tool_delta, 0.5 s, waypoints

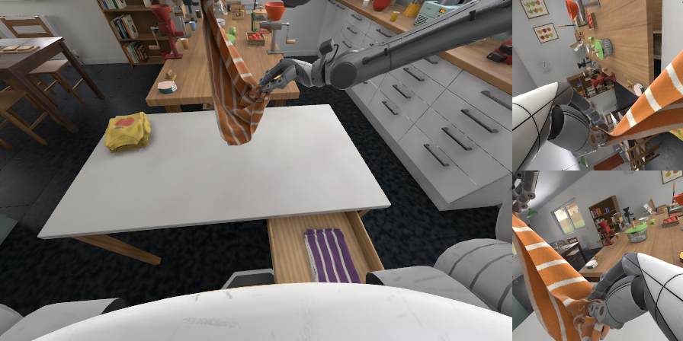R 22 265 509, -83 53 -18, -27 -9 96, 0, tips 18 46 133, 24 60 135, 6 60 136, -11 54 131. L -105 63 526, -93 37 3, -7 -9 -99, 0, tips 18 -47 133, 26 -59 135, 6 -55 134, -11 -52 132. Base. Camera 1413, 0 80 60, 100 0 0

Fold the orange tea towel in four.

R500500500500500500508t497488501i500511500m501512500r500515501 L500500500500500500501t501483493i497512495m500504498r500500500 B500500500
